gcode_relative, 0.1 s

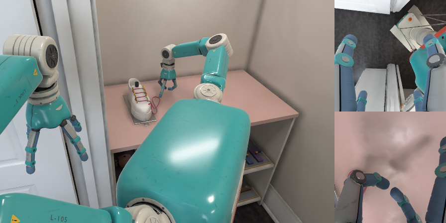R 362 -662 41, 1 0 -100, -100 1 -1, 7, tips 0 -11 111, 91 0 112, 0 10 110, -91 0 113. L 282 190 353, -1 0 -100, 0 -100 0, 126, tips 0 73 123, 73 0 123, 0 -73 123, -73 0 123. Base. Camera -97 507 761, 30 -77 -57, -92 -39 5

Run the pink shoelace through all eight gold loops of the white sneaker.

T1 G91 G1 X0.2 Y0.3 Z16.7 A0.0 B0.0 C0.0 S15.7
T1 M100 (middle) 0.0 0.9 0.0
